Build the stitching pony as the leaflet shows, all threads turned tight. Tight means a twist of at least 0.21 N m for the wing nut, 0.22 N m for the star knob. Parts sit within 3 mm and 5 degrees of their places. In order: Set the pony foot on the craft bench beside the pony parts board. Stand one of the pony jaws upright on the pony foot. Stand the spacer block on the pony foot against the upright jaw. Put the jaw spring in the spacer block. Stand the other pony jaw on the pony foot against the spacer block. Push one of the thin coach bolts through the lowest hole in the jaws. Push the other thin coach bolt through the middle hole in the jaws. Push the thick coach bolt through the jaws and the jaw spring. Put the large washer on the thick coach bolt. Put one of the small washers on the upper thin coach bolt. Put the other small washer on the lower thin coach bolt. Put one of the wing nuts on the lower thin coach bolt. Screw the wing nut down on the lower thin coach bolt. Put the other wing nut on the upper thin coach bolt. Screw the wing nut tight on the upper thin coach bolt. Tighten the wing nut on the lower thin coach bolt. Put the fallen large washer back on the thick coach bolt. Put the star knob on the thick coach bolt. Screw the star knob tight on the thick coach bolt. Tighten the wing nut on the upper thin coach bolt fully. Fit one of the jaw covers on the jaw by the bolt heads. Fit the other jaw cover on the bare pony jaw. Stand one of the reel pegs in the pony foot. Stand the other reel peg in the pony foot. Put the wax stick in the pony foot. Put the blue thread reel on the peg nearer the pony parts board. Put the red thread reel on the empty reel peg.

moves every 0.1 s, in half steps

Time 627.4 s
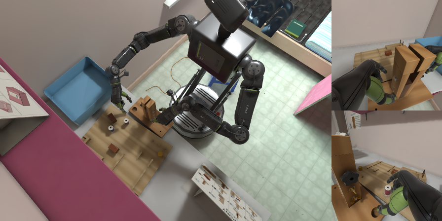C569 R445789369548581467474477406047t515505624i515589625m507543574r490540566l478539559e465766471 L488778351454582535560500580043t515493624i515413626m506456575r490460566l478461560e593750317

R481498490500478530500
R481500490501478528500
R481502490501480528500
R481502490503480529500
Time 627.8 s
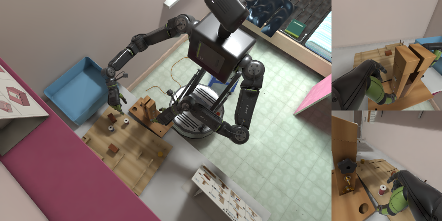C569 R440790367534590474495474404047t515505624i515589625m507543574r490540566l478539559e462763464 L488778351454582535560500580043t515493624i515413626m506456575r490460566l478461560e593750317

R481502490503478529500
R480504491500478530500
R480506491500478530500
R480506491503480529500
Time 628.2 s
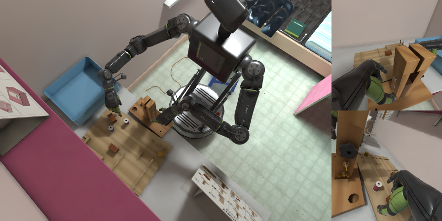C569 R434792365518596479516477404047t515505624i515589625m507543574r490540566l478539559e461760458 L488778351454582535560500580043t515493624i515413626m506456575r490460566l478461560e593750317

R480506491503480529500
R480508491500478530500
R481508490500478530500
R479506489501478528500
